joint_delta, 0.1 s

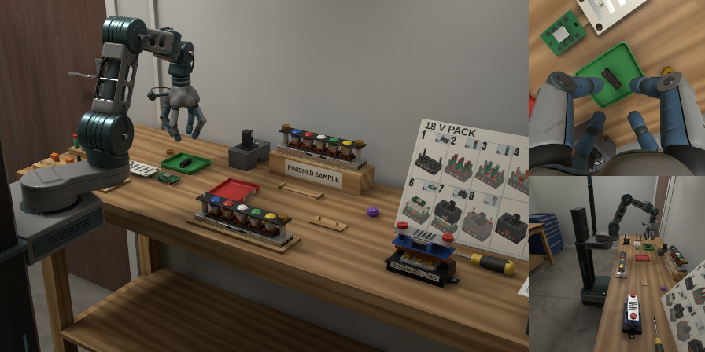R joints 26 -35 19 100 0 62 -4, 590 -13 112, 0 0 -100, 97 23 0, 56, tips 0 -38 157, 38 0 158, 0 38 157, -38 0 157. Torso joints 589. Base. Camera -1007 -1400 875, 76 51 -40, 56 -83 0

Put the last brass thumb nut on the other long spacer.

R469481563424499511486501t500500499i500500500m500500500r501500500 B500500500
